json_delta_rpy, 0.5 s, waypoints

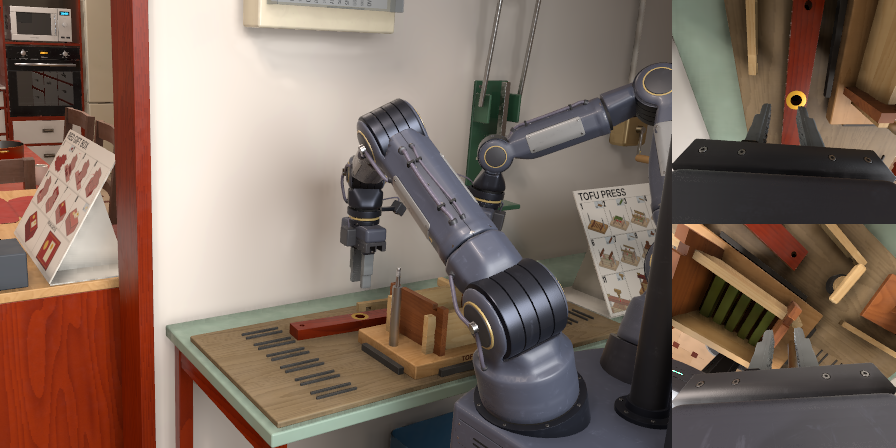R 455 -89 964, 9 8 -99, 64 -77 -1, 26. L 592 85 908, 0 0 -100, -100 10 0, 33. Base. Camera -591 919 1402, 81 -53 -25, -53 -84 5

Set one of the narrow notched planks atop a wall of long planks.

{"right": {"position": {"x": 40.9, "y": -139.2, "z": -14.5}, "rotation": {"roll": -2.7, "pitch": 3.0, "yaw": 34.1}, "grip": 0.26}, "left": {"position": {"x": 40.0, "y": -122.9, "z": -40.0}, "rotation": {"roll": -0.2, "pitch": -0.2, "yaw": 0.0}}, "base": {"forward": -0.1, "left": 0.0, "turn_left": 0.0}}
